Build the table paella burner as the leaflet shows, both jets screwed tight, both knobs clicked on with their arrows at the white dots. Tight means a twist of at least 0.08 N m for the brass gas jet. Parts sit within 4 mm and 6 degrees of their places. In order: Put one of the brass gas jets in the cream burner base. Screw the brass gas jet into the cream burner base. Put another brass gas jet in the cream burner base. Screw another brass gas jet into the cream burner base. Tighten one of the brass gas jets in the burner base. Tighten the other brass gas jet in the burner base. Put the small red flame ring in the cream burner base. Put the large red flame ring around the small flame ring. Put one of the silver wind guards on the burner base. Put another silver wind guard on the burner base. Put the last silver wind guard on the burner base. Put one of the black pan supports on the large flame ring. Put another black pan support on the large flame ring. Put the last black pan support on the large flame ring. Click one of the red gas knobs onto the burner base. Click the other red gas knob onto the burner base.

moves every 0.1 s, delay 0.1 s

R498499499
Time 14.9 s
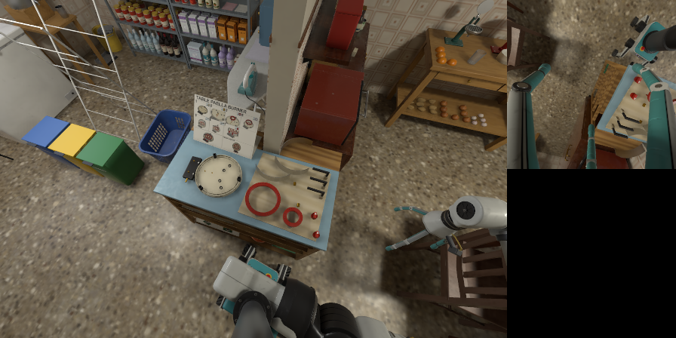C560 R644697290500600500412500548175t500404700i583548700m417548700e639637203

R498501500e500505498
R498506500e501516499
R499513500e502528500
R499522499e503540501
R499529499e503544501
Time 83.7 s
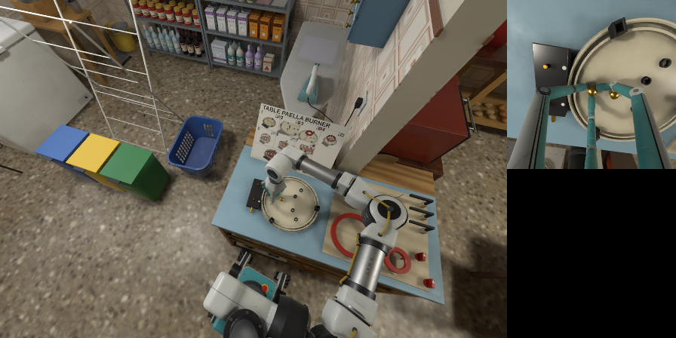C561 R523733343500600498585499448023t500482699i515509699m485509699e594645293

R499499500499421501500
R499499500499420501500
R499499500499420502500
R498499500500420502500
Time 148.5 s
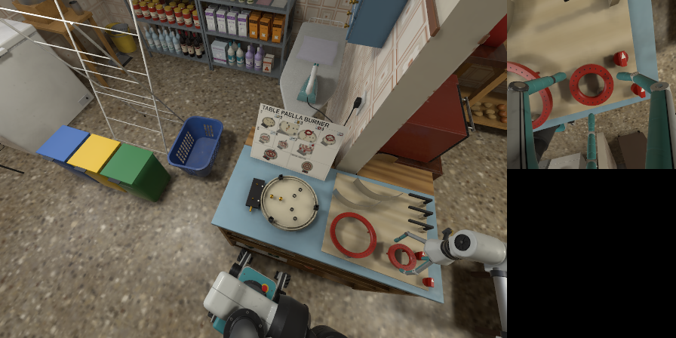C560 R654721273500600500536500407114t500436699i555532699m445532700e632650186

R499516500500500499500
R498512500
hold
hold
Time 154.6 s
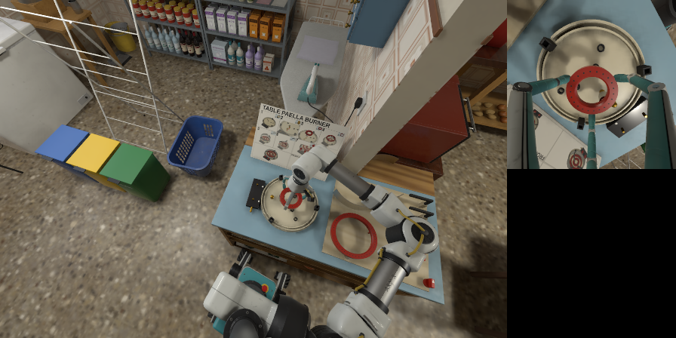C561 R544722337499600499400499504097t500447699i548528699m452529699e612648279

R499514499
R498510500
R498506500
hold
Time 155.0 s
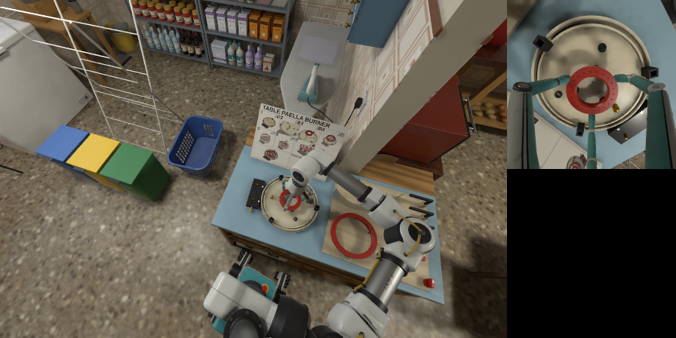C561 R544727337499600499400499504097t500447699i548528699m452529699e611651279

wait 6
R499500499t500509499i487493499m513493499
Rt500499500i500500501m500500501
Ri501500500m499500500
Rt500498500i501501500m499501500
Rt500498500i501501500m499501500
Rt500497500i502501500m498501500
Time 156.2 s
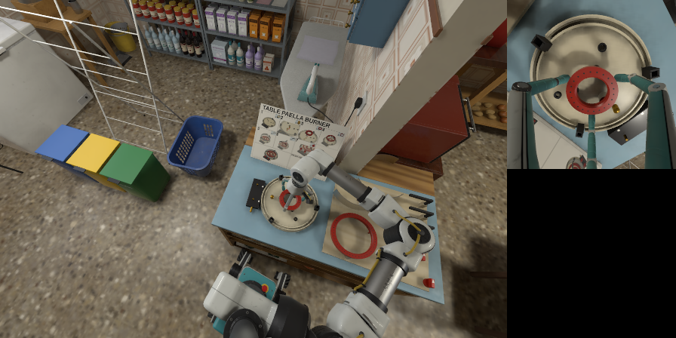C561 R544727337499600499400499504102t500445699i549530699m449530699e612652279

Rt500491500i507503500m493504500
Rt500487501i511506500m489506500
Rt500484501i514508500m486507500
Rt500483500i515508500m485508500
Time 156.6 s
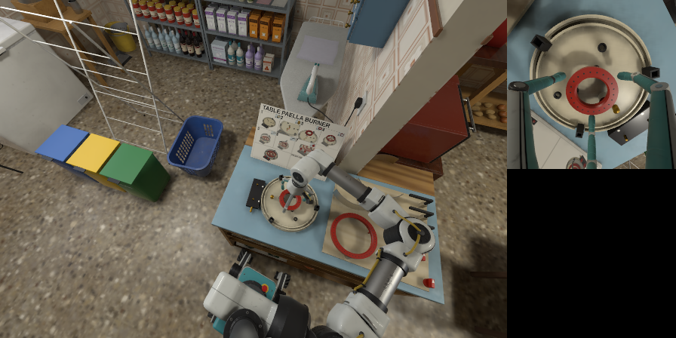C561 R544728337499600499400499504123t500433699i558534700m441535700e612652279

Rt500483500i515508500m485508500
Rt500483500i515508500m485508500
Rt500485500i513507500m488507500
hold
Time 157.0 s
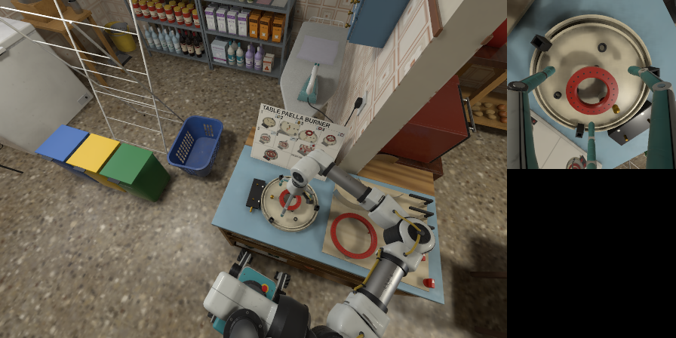C561 R544728337499600499400499504168t500410700i578545700m421546700e612652279

Ri503502500
Rt500499500
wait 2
R499496500
R499491500
R500484499
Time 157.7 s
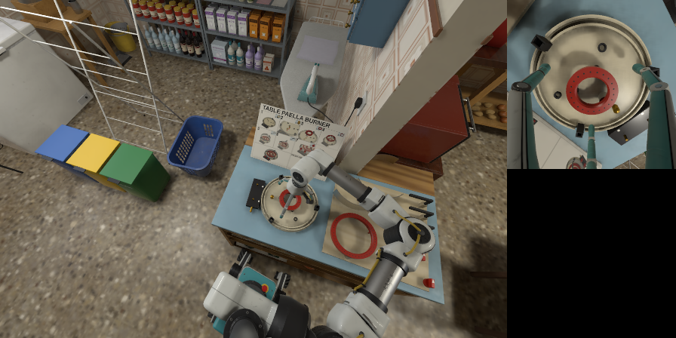C561 R544727337499600499400499504175t500404699i583548700m416548700e612652279

R502477498500498500500
R509476493500493500500
R521480486500485500500
R536487476500476499500
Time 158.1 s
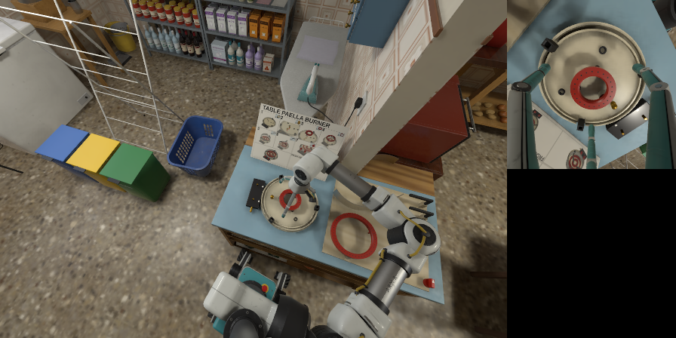C561 R546721336499600500400499499175t500404699i583548700m416548700e613649278

R551492467501467500500
R562494461501459500500e542497438
R568495456500455500500
R570495454500453499500
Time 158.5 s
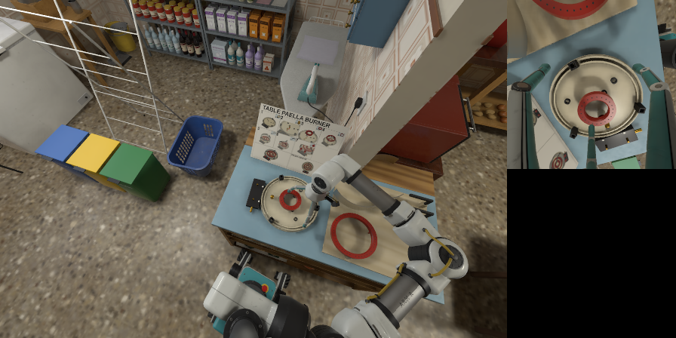C561 R562718326499600500407499464175t500404699i583548700m416549700e623648264

R571495454500452499500
R571494454500452499500
R572495454500452499500
R568496455500454499500
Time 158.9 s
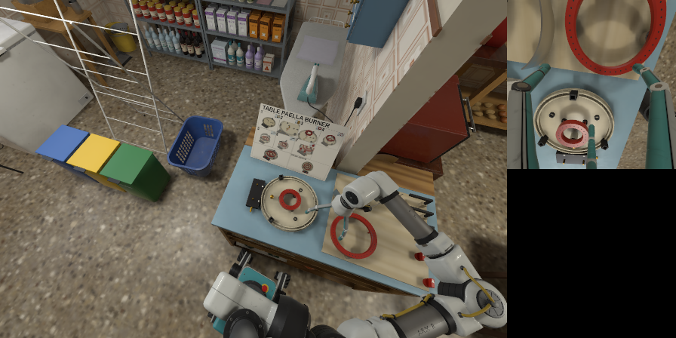C561 R585717311499600501438500422175t500404699i583548700m416549700e633648240

R563499459500457499500e509502431
R551503466500464499500e504501445
R537507475499473499500
R523508485499483499500
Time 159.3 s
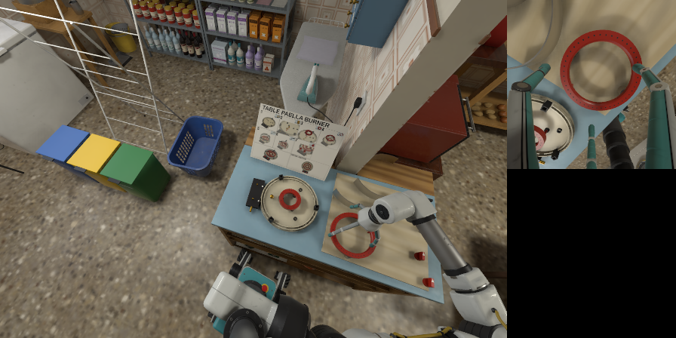C560 R604718299499600501478501402175t500404699i583548700m416549700e637649218

R511506492
hold
hold
hold
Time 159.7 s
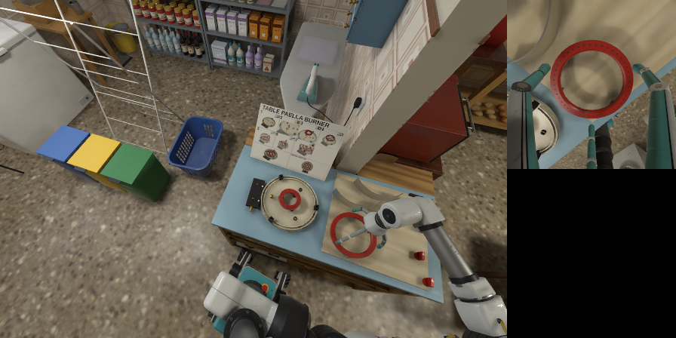C560 R609720296500600500489500401175t500404699i583548700m416549700e637649213

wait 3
Rt500498499i502501499m499500499
Rt500491495i508504495m493504495
Rt500481490i516509489m484509489
Rt500477486i521512485m479512485
Rt500481488i517510487m483510487
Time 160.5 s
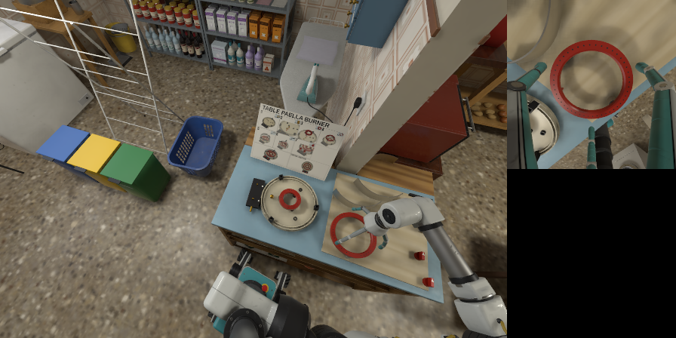C561 R609720296500600500489500401175t500394694i591552695m410552695e637649213

Rm490506492
hold
hold
hold
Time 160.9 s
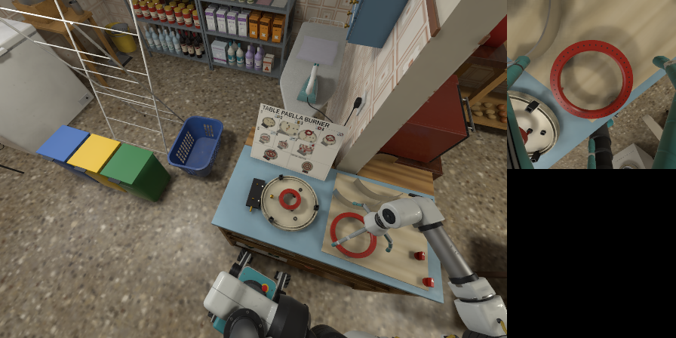C561 R609720296500600500489500401175t500376683i607562682m393562682e637649212

R499501500501499500500t500507503i494497503m505497503
R500504500t500513506i490494507m510494507
R500510500t500513508i489494508m511494508
R499515500t500502500i497498501m502499500
R499519500t500510504i487492506m512493505
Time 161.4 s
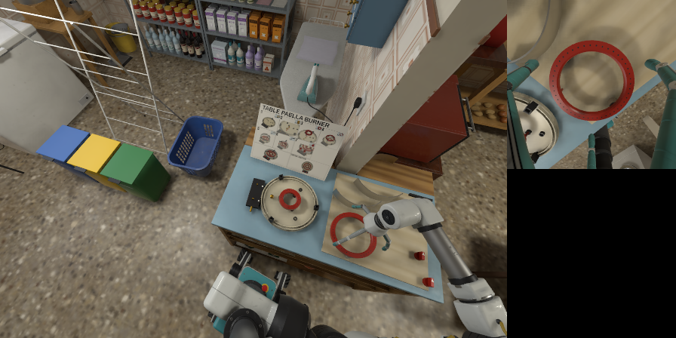C560 R609722297500600501489500401175t500388690i597556689m402557689e637650212

R498520500t500503501i497498501m504498502
R499517499t500511506i488493507m514492508
R499511499500500500500t500515506i481489507m520488508
R499506499t500520507i475486509m526485509
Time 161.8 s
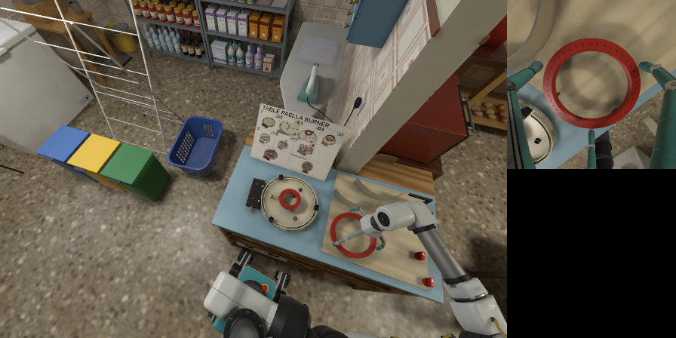C561 R609728296500600500490500401175t500396693i589551693m411552693e637652212

Rt500491497i509505497m493504497
Rt500488495i511507495m490505496
R499502500t500487495i512508495m489506496
Rt500495498i505503497m495503498
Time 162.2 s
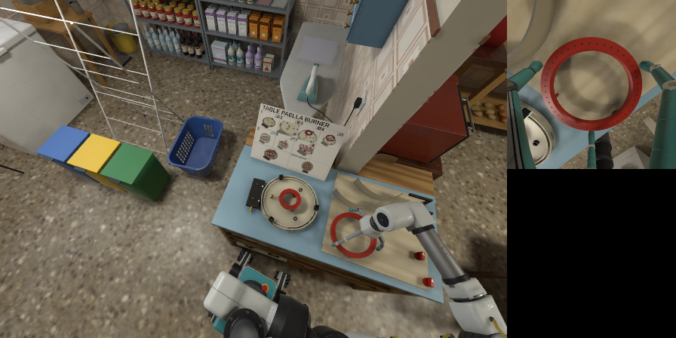C561 R609730296500600500490500401175t500390691i595555691m405555691e637653212

Rt500501500i499500500m501500500
Rt500503501i497498501
Rt500502501m502499501
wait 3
Rt500503502i499499501m503498502
Rt500505504i497498503m505497504
Rt500505504i497498503m505497504
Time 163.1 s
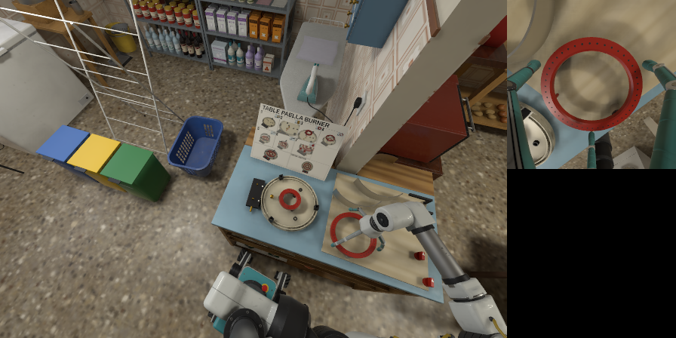C561 R609730296500600500490500401175t500390691i595555690m405555691e637653212

Rt500506503i496498503m504497503
Rt500507503i496498503m505497503
Rt500506503i496498503m502499501
Rt500499500i496498503m501500500
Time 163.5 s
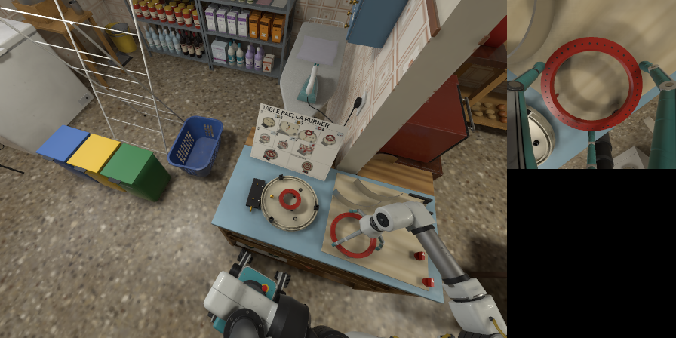C561 R609730296500600500490500401175t500397695i591553694m409552695e637653212

Ri496497503
Ri499499500
Rt500511504i489493504m512493505
Rt500521506i477487507m524486508
Rt500527508i467481509m533480510
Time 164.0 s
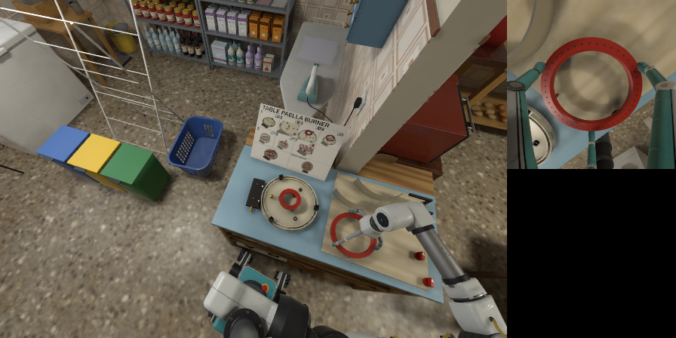C560 R609729296500600500489500401175t500399696i587550697m411552695e637653212

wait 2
R498495499t500524507
R497488500
R494476502500503500500
R488463507500507500500
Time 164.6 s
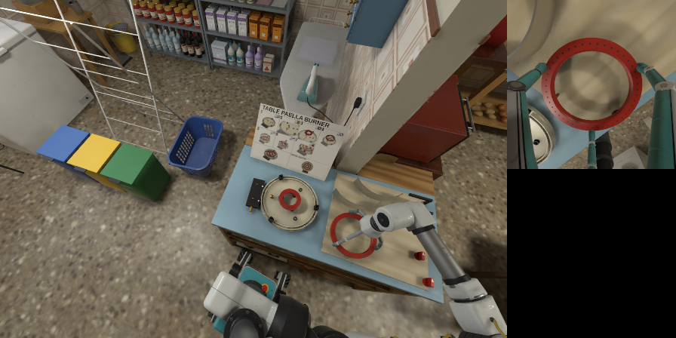C561 R609728296499600500489500401175t500400697i587550697m412552696e637652212

R475457514500515500500e500487521
R462458522499523499500e499485536
R448468531499532500500e495486553
R437479538499539500500e491489564
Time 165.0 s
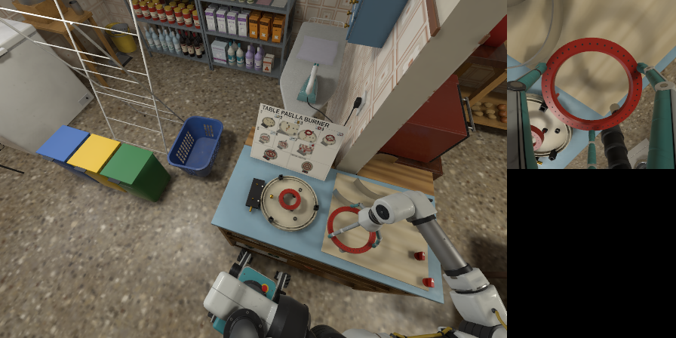C560 R601716301500600500472500404175t500400697i587550697m412552696e636649218

R430488541500543500500e486492570
R427493542500545500500e481494572
R426495542500546500500e475495573
R427496542500546500500e470496572
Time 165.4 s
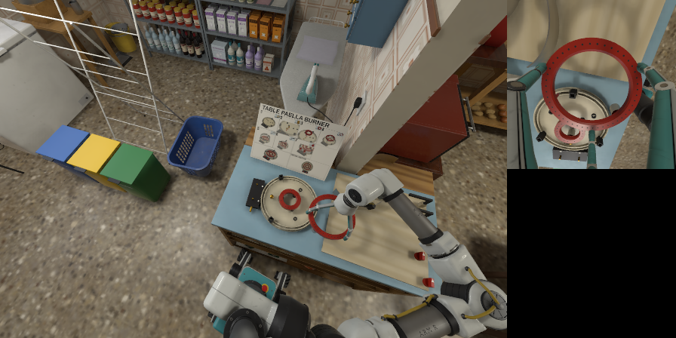C561 R580713314500600500432500427175t500400697i587550697m412552696e633645240

R427497543500546500500i467482508e465496570
R428498542501546500500e460496567
R433498538501542500500e460497559
R441501533501537500500e463499549
